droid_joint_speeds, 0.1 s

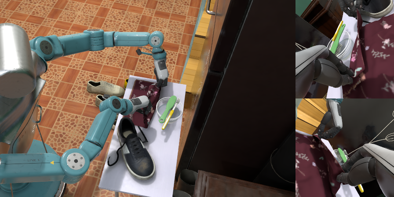R joints 94 -16 -92 69 -158 52 -116, 583 266 688, 25 22 -94, 71 62 33, 0, tips 15 40 125, 22 49 125, 6 49 126. L joints 62 57 -22 69 88 -80 -61, 614 457 660, 0 4 -100, -59 81 3, 0, tips 14 -38 125, 22 -48 125, 4 -48 126. Torso joints 61. Camera 698 -523 1807, -8 61 -79, 97 22 6

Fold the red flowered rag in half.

[-0.13, -0.09, -0.09, 0.04, -0.16, 0.20, 0.23, 1.00, 0.000, 0.000, 0.000, 0.000, 0.000, 0.000, 0.000, 0.000, 0.000, -0.13, 0.11, -0.05, 0.27, -0.10, 0.01, 0.04, 1.00, 0.000, 0.000, 0.000, 0.000, 0.000, 0.000, 0.000, 0.000, 0.000, 0.000]
